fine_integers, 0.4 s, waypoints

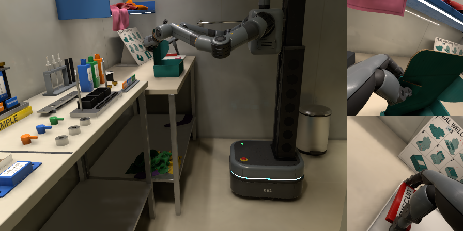R 686 -413 871, 0 2 -100, 99 13 0, 96, tips 17 -10 123, 29 105 124, 6 103 125, -17 100 121. L 700 83 986, -1 -82 -57, -100 3 -2, 1, tips 16 -33 123, 24 -50 124, 6 -50 123, -13 -51 120. Base. Camera 263 1885 1187, 17 -93 -33, -98 -16 -5
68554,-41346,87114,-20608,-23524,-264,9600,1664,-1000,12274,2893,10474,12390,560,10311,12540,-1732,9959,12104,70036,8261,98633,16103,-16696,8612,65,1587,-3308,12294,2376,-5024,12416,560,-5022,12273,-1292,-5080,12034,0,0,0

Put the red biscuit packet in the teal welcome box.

63773,-33236,90028,-17731,-25710,-189,8274,1799,359,12622,2814,9527,12665,560,10047,12575,-1737,9915,12122,70043,8235,98536,16123,-16690,8604,0,2087,-6786,10696,2179,-3051,11426,560,-3342,11085,-1298,-4848,11942,3,0,-1
